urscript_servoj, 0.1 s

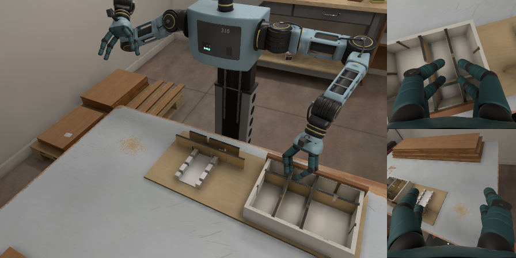R joints 16 61 27 140 -96 87 -61, 424 -258 399, 74 39 -56, 36 -92 -17, 112, tips 19 -66 131, 19 66 131, -19 66 131, -19 -66 131. L joints 93 99 -104 111 -94 47 -94, 470 448 147, 53 -13 -84, -27 -96 -2, 22, tips 19 19 131, 19 -19 131, -19 -19 131, -19 19 131. Torso joints 786. Base. Camera 1123 490 871, -63 -40 -66, -50 87 -5
servoj([0.2826, 1.0579, 0.4794, 2.4447, -1.6692, 1.5229, -1.0729]) # right
rq_move(0) # right
set_thumb([0.019, -0.066, 0.131]) # right
set_index([0.019, 0.066, 0.131]) # right
set_middle([-0.019, 0.066, 0.131]) # right
set_ring([-0.019, -0.066, 0.131]) # right
servoj([1.6274, 1.7347, -1.8186, 1.9394, -1.6345, 0.8128, -1.6439]) # left
rq_move(205) # left
set_thumb([0.019, 0.019, 0.131]) # left
set_index([0.019, -0.019, 0.131]) # left
set_middle([-0.019, -0.019, 0.131]) # left
set_ring([-0.019, 0.019, 0.131]) # left
set_torso([0.786])
set_base([0.000, 0.000, 0.0000])

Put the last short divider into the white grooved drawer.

servoj([0.2814, 1.0568, 0.4798, 2.4449, -1.6702, 1.5226, -1.0735]) # right
servoj([1.6668, 1.7543, -1.8637, 2.0352, -1.5400, 0.8010, -1.8329]) # left
rq_move(203) # left
set_index([0.019, -0.020, 0.130]) # left
set_ring([-0.019, 0.019, 0.130]) # left
set_base([0.000, 0.000, 0.0001])
